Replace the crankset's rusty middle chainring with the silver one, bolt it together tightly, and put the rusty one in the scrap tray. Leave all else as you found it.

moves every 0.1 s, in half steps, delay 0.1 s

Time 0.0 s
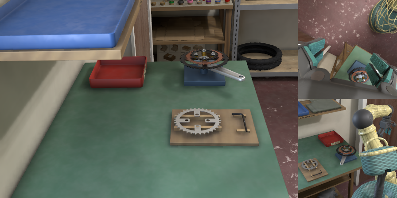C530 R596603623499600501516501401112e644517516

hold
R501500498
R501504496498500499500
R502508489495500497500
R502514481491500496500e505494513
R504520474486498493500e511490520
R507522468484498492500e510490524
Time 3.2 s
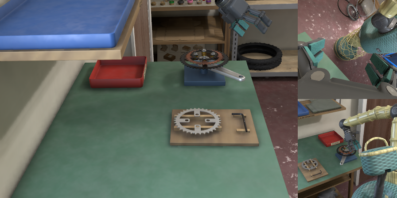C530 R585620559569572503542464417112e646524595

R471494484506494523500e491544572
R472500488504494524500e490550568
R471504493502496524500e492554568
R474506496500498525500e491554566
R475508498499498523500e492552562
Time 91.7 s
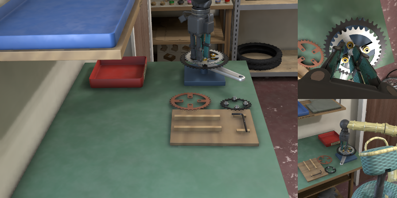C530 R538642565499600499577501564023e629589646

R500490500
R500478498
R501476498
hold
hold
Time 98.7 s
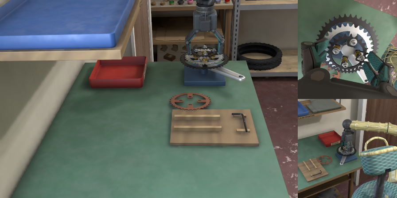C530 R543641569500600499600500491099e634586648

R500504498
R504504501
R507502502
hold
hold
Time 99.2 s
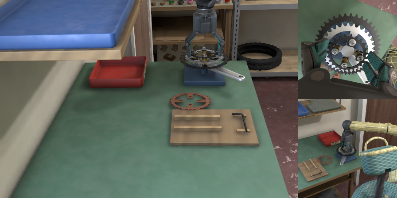C530 R543642569500600499600500491099e634586648

hold
R500502498
R500506500
R500508500
R501504498500498500500
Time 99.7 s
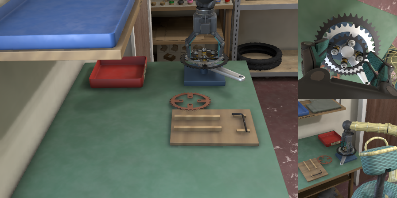C530 R543643569500600499600500491099e634586648

R501502498
hold
hold
R502500500500500500510
R501500498500500500509
R500500498
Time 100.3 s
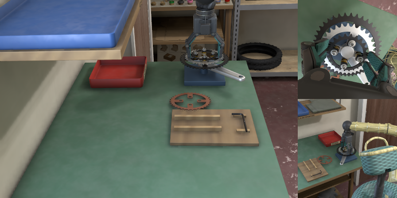C530 R543644569500600499600500492100e634587648

hold
R500498500
R502488500
R501474498
R501460498
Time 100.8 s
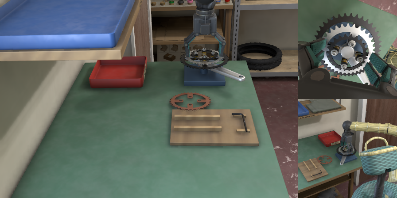C530 R543643569500600499600500492108e634586648

R500456500e501490496
R500472500e500496498
Re500498498
hold
R501498498
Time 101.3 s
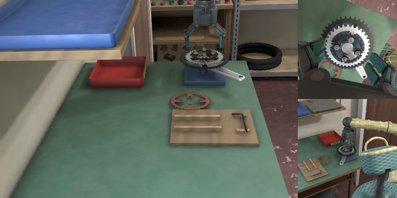C530 R543636569500600499600500492108e635584648

hold
hold
R495500487500528500460
R489502472500558500460e483480480
R484502459502576501460e476472471
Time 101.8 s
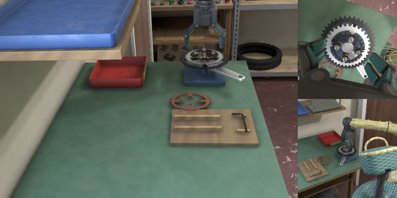C530 R542636568500600499599500484107e634583647

R483502455502582501460e475468465
R485500463500574500460e480470468
R489500472498558500466e486478477
R494500485498532500500
R499500494500510500500
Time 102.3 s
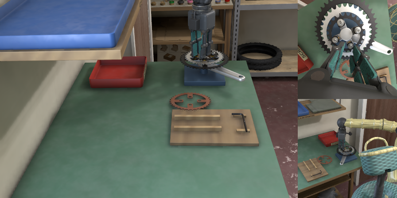C530 R538636558500600500567500426018e629576639

hold
hold
R501506498
R501516498
R502518500
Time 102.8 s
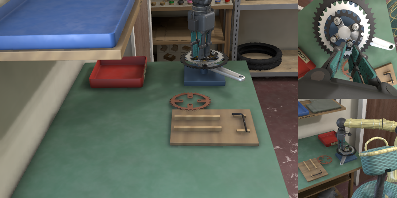C530 R538637558500600500564500423019e628575638

R502512500
R503506495
R508500492
R519500504
R533500517
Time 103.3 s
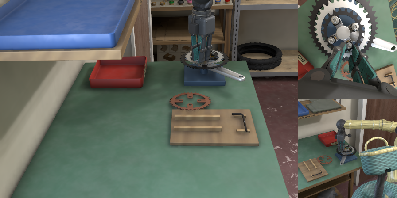C530 R539640557500600500564500423020e628576638

R541500525e531524536
R539500525
R520500524
R500500516
R479500499
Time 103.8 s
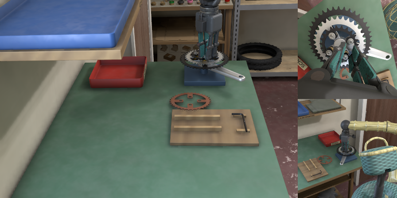C530 R545640563499600500564500423019e635580645

R469502481500500500500
R461500474
R463500474
R479500474
R500500484
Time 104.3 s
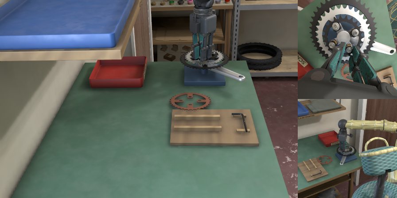C530 R539640559500600499564499423020e629576639

R523500501e512508514
R533500517e524518529
R539500524e531520534
R539500525
R520500524
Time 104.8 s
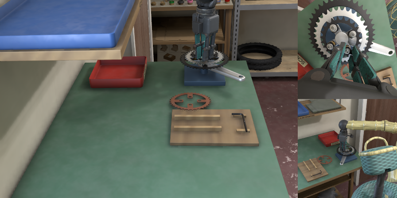C530 R543640561499600499564500423019e632578643

R502500516
R479502499
R469500481
R461500474
R463502474
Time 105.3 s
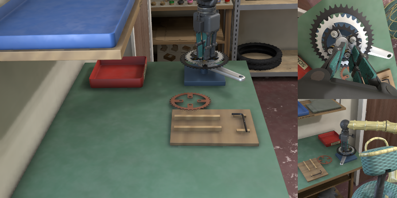C530 R542640562500600499564499423020e632578643

R482502476
R502500483
R521500501e512508514
R533500517e524520529
R539500524
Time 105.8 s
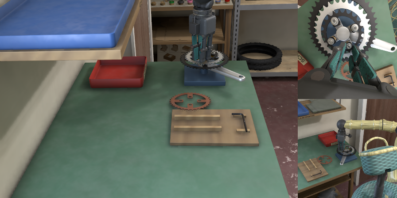C530 R540640558500600500564500423020e629576639

R537500524
R520502522
R500502516
R479500499
R469500481
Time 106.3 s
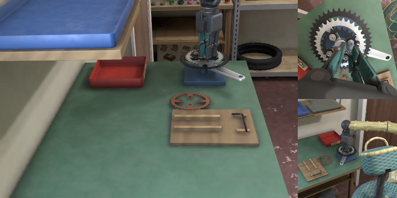C530 R545640564499600499564500423019e635580645

R462504472
R464504472
R481504480e479498482
R497504486
R504504493
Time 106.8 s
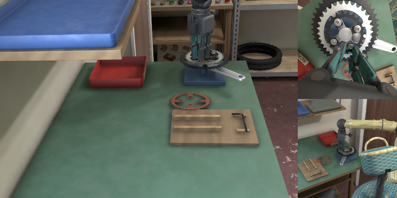C530 R538639559500600500564500423019e628576638

hold
hold
hold
R503502495
R508502492
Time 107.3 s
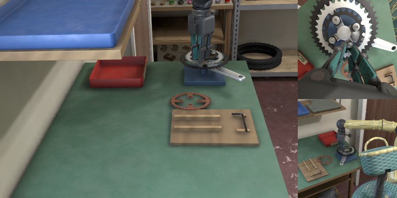C530 R538640558500600500564500423018e628576638

R521502503
R533500517
R541500525
R539502525
R518504522
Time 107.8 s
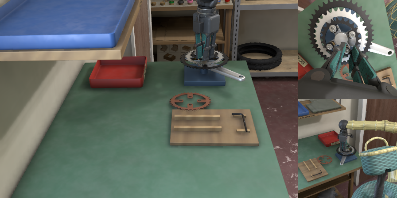C530 R543639561499600500564501423019e633578643

R496504519
R478504501
R469500481e472490476
R462502472e464490470
R464504472
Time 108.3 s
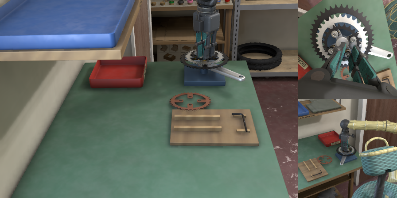C530 R542639562500600499564500423019e632578643

R486504475
R502504481
R520502499
R533500517
R539500525
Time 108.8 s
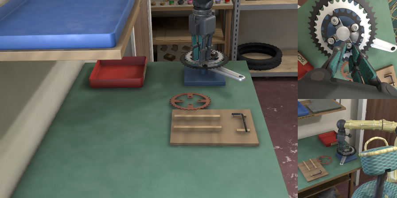C530 R539640558500600500564500423020e629576639

R539502525
R532502521
R527502518
R534502521e523522525
R541502523e528528530
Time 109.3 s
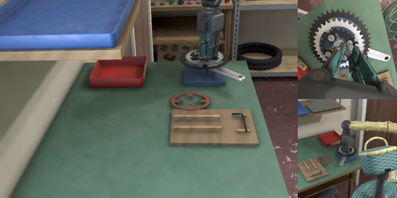C530 R547640564499600500564501423020e636580646

R541502525e532528531
R539502524
R520500524
R502500518
R481500498
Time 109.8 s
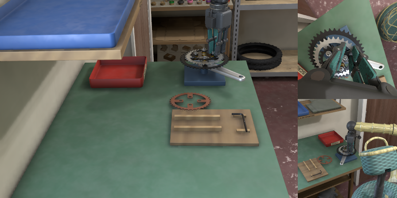C530 R555640571499600499564500423019e644586653

R467500481
R458502473
R462500472
R482500476
R497500480
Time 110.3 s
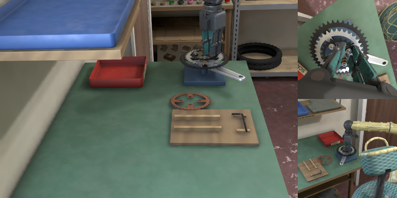C530 R549640567501600500564499423020e638581648

R520500497e511512512
R532500515
R541500525
R539500526
R522502522
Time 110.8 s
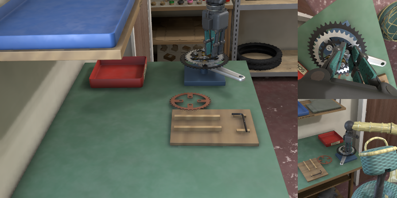C530 R552640569499600500564501423021e641584651

R499502515
R479500499
R469500481
R461502474
R463500474
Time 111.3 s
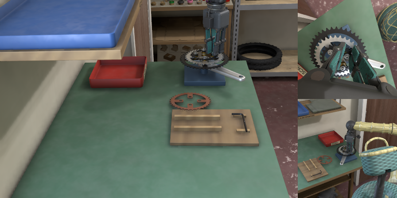C530 R552640570500600499564499423020e641584651

R482500476e477492483
R502502483
R520500499
R532500515
R541500523
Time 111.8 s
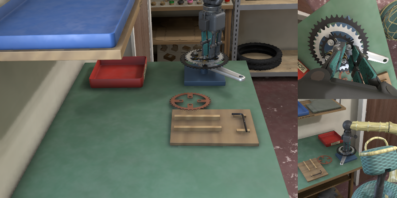C530 R549640566499600500564500423020e638581648

R539500525
R520502522
R499502515
R479500499
R469500483
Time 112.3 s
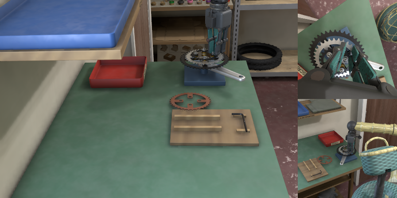C530 R554640572499600499564500423019e644586653

R461504474
R464506472e466482471
R480504478
R497504486
R502504493
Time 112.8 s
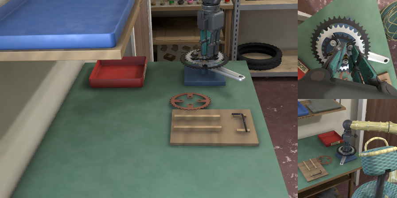C530 R547639567500600500564500423019e637581647

hold
hold
hold
R504502493
R510502491
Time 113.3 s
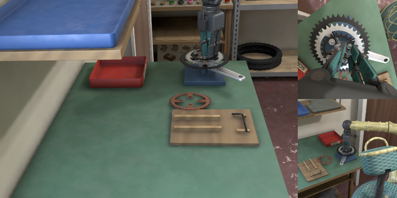C530 R547640566500600500564500423018e637581647

R519500504
R533500517
R541500525
R537502524
R520504522
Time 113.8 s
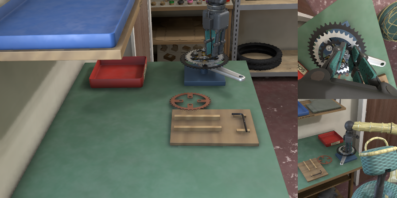C530 R553639569499600500564501423020e642583651

R498504517
R479504499e484498492
R468500479
R462502472
R466502471
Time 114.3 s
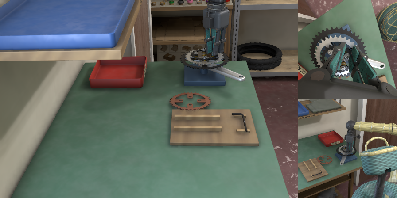C530 R552640570500600499564500423020e641584651

R482502476
R502502483
R521500501
R531500517
R539502525
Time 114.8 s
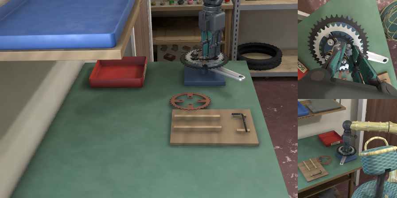C530 R549640566500600500564500423020e638581648

R540502529
R535500533e532536531
R527498535
R504498540
R481496542
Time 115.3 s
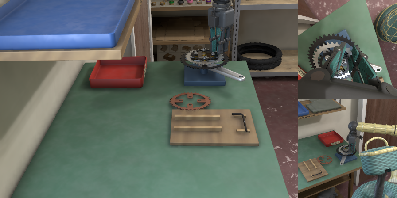C530 R558640574499600499564500423019e647589656

R468498537
R466500531
R478500520
hold
hold
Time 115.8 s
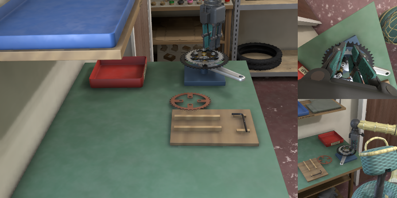C530 R551640584500600499564500423019e647590657

hold
R487500487
R476502477
R478502485
R485500497
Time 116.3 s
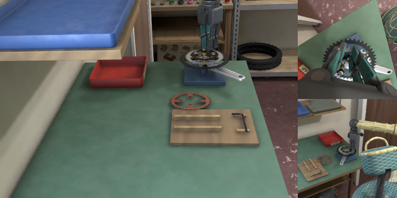C530 R548640581500600500564500423019e645587654

R482500494
R471500480e472488480
R460500473
R465500474
R482500476
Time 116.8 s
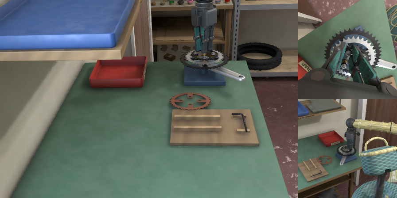C530 R542640577501600500564499423020e639584650

R500502482
R523500501
R535500518
R541500523
R537500524
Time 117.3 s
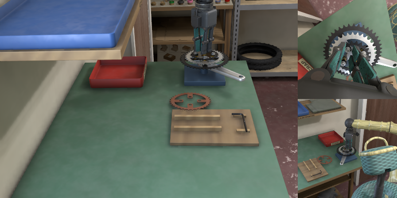C530 R543640576499600500564501423020e639583650

R522500523
R507500519
R482500500e486500493
R466502479
R460500473
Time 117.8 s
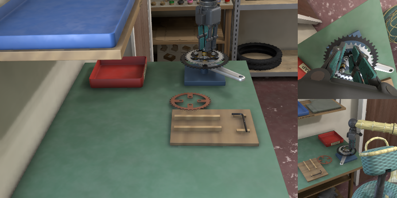C530 R546640580500600499564500423020e643586653

R463500474
R482500478
R502500483
R523500501
R533500517
